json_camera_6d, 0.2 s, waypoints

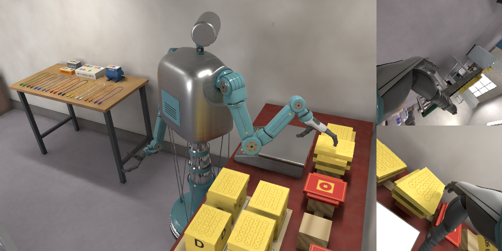R 610 78 1496, 8 85 53, 88 19 -44, 96, tips 15 -37 106, 21 130 107, 4 130 108. L -376 225 1902, -80 -2 -60, 26 -91 -32, 96, tips 15 12 123, 21 -106 124, 4 -106 125. Base. Camera 1933, -7 -84 -54
{"right": {"position": [0.610, 0.078, 1.496], "rotation": [0.471, -0.498, 0.728, 0.879, 0.193, -0.437], "gripper": 0.096, "thumb": [0.015, -0.037, 0.106], "index": [0.021, 0.130, 0.107], "middle": [0.004, 0.130, 0.108]}, "left": {"position": [-0.376, 0.225, 1.902], "rotation": [0.538, 0.409, -0.737, 0.256, -0.912, -0.319], "gripper": 0.096, "thumb": [0.015, 0.012, 0.123], "index": [0.021, -0.106, 0.124], "middle": [0.004, -0.106, 0.125]}, "base": [0.000, 0.000, 0.000]}

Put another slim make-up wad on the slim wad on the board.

{"right": {"position": [0.650, 0.054, 1.529], "rotation": [0.470, -0.500, 0.727, 0.879, 0.192, -0.436], "gripper": 0.096, "thumb": [0.015, -0.036, 0.107], "index": [0.021, 0.130, 0.107], "middle": [0.004, 0.131, 0.108]}, "left": {"position": [-0.376, 0.225, 1.902], "rotation": [0.538, 0.409, -0.737, 0.256, -0.912, -0.319], "gripper": 0.096, "thumb": [0.015, 0.012, 0.123], "index": [0.021, -0.106, 0.124], "middle": [0.004, -0.106, 0.125]}, "base": [0.000, 0.000, 0.000]}
